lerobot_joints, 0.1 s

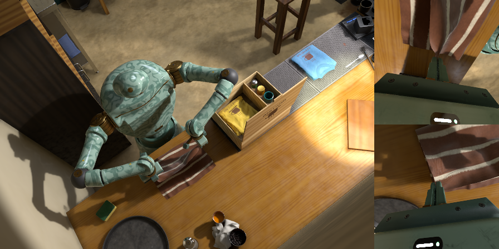R joints 126 45 -108 120 -106 96 -135, 448 -183 116, -1 1 -100, 5 100 1, 2. L joints 126 32 -109 118 -103 90 -35, 440 112 106, 0 0 -100, -100 0 0, 2. Torso joints 218. Base. Camera 1050 -140 1650, -43 15 -89, 59 79 -15
{"right_j1.pos": 125.7, "right_j2.pos": 45.4, "right_j3.pos": -108.4, "right_j4.pos": 120.1, "right_j5.pos": -106.5, "right_j6.pos": 96.1, "right_j7.pos": -135.2, "right_grip.pos": 2, "left_j1.pos": 125.6, "left_j2.pos": 31.9, "left_j3.pos": -109.3, "left_j4.pos": 117.9, "left_j5.pos": -103.4, "left_j6.pos": 90.0, "left_j7.pos": -35.5, "left_grip.pos": 2, "t1.pos": 218.3, "forward.pos": 0.0, "left.pos": 0.0, "turn_left.pos": 0.0}

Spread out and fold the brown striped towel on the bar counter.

{"right_j1.pos": 122.7, "right_j2.pos": 44.1, "right_j3.pos": -109.9, "right_j4.pos": 116.2, "right_j5.pos": -108.0, "right_j6.pos": 93.6, "right_j7.pos": -137.4, "right_grip.pos": 0, "left_j1.pos": 122.8, "left_j2.pos": 30.6, "left_j3.pos": -110.8, "left_j4.pos": 114.3, "left_j5.pos": -105.1, "left_j6.pos": 87.9, "left_j7.pos": -36.6, "left_grip.pos": 0, "t1.pos": 218.3, "forward.pos": 0.0, "left.pos": -0.1, "turn_left.pos": 0.0}
